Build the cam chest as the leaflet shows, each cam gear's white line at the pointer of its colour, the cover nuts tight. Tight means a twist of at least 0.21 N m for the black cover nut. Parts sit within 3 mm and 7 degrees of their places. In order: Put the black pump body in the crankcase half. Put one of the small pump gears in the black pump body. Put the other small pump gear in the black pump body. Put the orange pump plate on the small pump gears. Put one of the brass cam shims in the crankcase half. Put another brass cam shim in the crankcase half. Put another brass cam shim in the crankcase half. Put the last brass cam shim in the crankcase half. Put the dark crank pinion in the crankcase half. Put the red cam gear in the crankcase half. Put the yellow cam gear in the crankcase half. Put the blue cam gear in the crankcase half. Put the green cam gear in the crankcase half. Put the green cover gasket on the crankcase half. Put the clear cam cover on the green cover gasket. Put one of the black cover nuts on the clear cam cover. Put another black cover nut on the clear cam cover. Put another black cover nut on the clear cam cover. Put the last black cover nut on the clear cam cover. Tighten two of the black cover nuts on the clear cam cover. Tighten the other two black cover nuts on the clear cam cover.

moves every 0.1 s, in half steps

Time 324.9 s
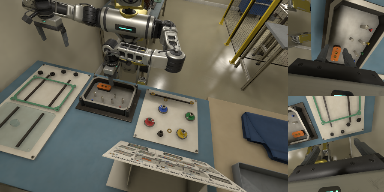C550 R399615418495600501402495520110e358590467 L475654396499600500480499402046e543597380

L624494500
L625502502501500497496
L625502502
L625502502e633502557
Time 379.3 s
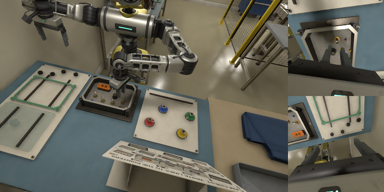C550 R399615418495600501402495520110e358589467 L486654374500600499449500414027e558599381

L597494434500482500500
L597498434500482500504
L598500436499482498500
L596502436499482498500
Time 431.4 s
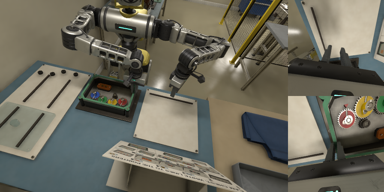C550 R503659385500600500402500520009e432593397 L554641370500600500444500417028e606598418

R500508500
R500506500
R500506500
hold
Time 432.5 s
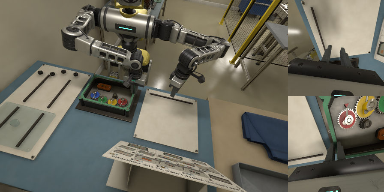C550 R503661385501600500402501520009e432594397 L554641370500600500444500417028e606598418

R500492500
hold
R500496500
hold
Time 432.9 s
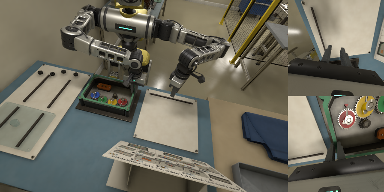C550 R503659385502600500402502520009e432593397 L554641370500600500444500417028e606598418

hold
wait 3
R500502500
R500504500
R500506500
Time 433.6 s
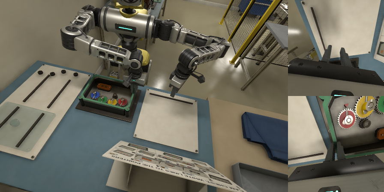C550 R503660385502600500402502520009e432594397 L554641370500600500444500417028e606598418

R500508500
hold
R500504500
R500504500
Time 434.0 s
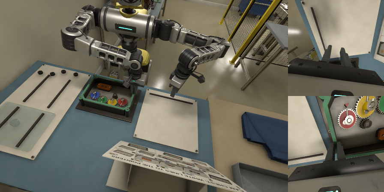C550 R503661385502600500402502520009e432594397 L554640370500600500444500417028e606598418

hold
hold
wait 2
R498500501498500501509
hold
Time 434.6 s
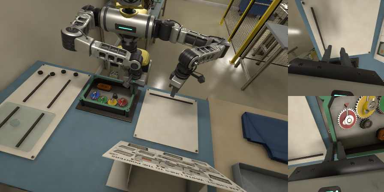C550 R503661385502600500402501520018e432594397 L554641370500600500444500417028e606598418

hold
hold
R500488500
R500468500
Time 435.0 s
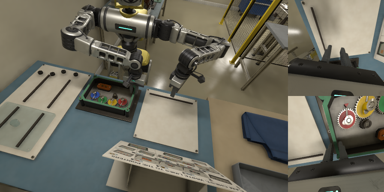C550 R503660385501600500402501520018e432594397 L554641370500600500444500417028e606598418

R482458492500500500505e484470504
R447460477498502501500
R412472465496504501500
R389486456494506502500
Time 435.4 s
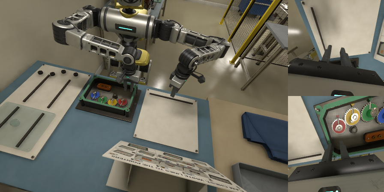C550 R495653381501600498402501521023e422588398 L554641370500600500444500417028e606598418

R381496451495508504503
R378500449495508504500
R377502450495506504503
R377500452495506504500
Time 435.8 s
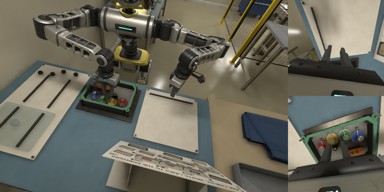C550 R470652371499600494403500526029e402588404 L554641370500600500444500417028e606598418

R377500452493506505500
R377500450493508505500
R377500450493508503506e445500536
R378500449494506502500e451500535
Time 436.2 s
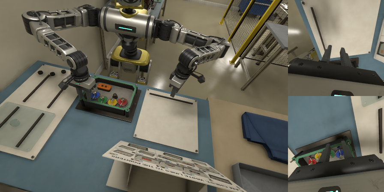C550 R440652359496599490405499532035e388589412 L554640370500600500444500417028e606598418

R378500449494506502500
R377500450493508505500
R377500450493508505506
R379500451493506503500
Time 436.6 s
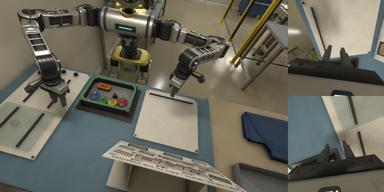C550 R413652348493599486407499536041e380591418 L554641370500600500444500417028e606598418

R379500451493506503500
R377498450493508503500
R378500449493508503505
R381504451493506503500
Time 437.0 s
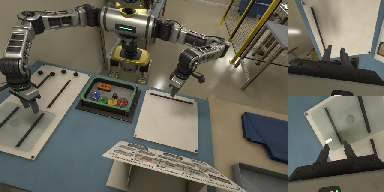C550 R387652338491598481409500541046e379594419 L554640370500600500444500417028e606598418

R393516455494506502500
R411534463494506502500
R439544474
R471542485
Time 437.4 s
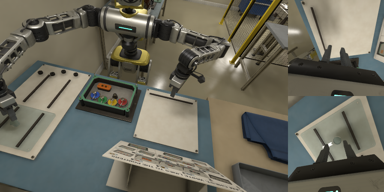C550 R367658331490597479410500544046e384600414 L554641370500600500444500417028e606598418

R493530492498500501505
R501516497
R502508499498500501497
hold
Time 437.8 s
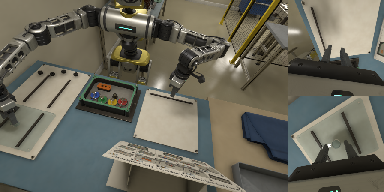C550 R367662330489597477410500544048e386602413 L554640370500600500444500417028e606598418

hold
hold
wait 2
R502516499
R504532499
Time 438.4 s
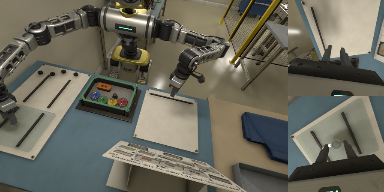C550 R367663330489597477410500544048e385603413 L554640370500600500444500417028e606598418

R504538499
R502532499
R500522500
R500512500
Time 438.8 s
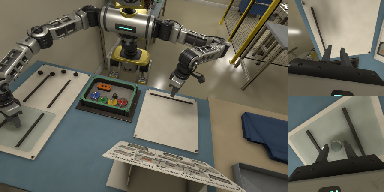C550 R367670329489597477410500544048e387606412 L554640370500600500444500417028e606598418

hold
hold
R500500500501500502475
hold
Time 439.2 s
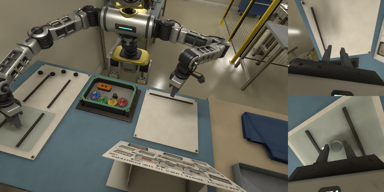C550 R367671330489597478410500544030e387606412 L554640370500600500444500417028e606598418

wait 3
R500500500500500500490
hold
hold
R500484500
R500466500
R501438502
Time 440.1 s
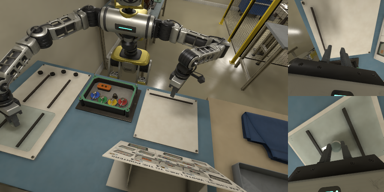C550 R367668329489597478410500544030e386605412 L553641370500600500444500417028e606598418

R506420511
R512410532
R519414557e437442566
R526438580
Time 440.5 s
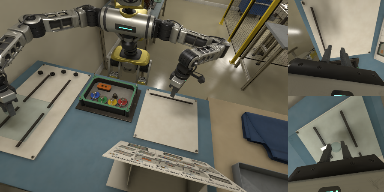C550 R369651336488597477410499544030e377595421 L554641370500600500444500417028e606598418

R533466594
R545484598
R563492600
R584496592
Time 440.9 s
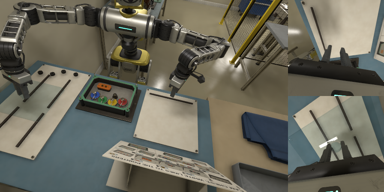C550 R377647354488597477410500545030e365591438 L553640370500600500444500417028e606598418

R601498575
R613498556e503490497
R622498540e517484470
R626498529e529480451
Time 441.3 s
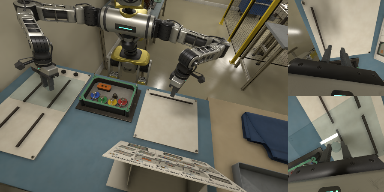C550 R402647369488597477411500545030e365590440 L554640370500600500444500417028e606598418

R629498524
R628498522
R626498523
R627498525
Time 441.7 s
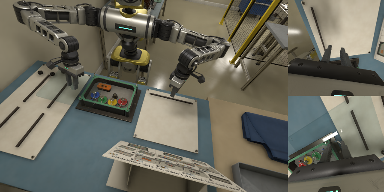C550 R429647374488597478411499545030e375586425 L554641370500600500444500417028e606598418

R626496523e575484427
R622498523e582482433
R613498522e584486441
R599500518e578492452
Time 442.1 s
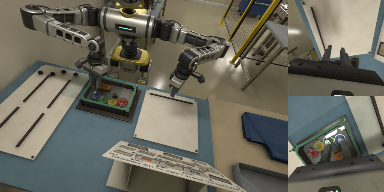C550 R451647378488597478411499545030e392583411 L554641370500600500444500417028e606598418

R583502516e571494463
R558506512
R534508506
R518506502
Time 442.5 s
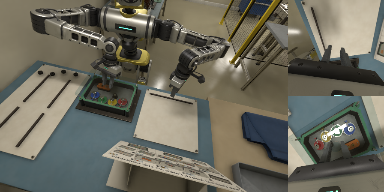C550 R467649382488597478410499545030e404583404 L554641370500600500444500417028e606598418

R509502501
R503500501
hold
hold
